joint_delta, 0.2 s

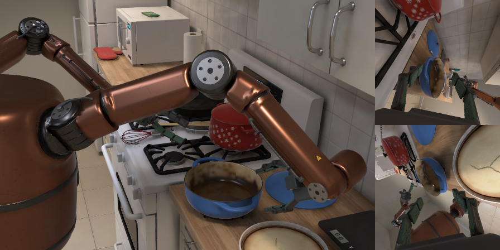R joints 121 84 127 72 46 108 111, 273 -689 1111, 36 72 -59, -44 -43 -79, 90. L joints 109 25 -106 102 122 13 51, 525 -302 1094, 6 -93 -35, -36 -35 86, 90. Torso joints 438. Camera -757 -950 1758, 82 40 -41, 44 -90 1

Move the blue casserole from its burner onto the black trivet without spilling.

done
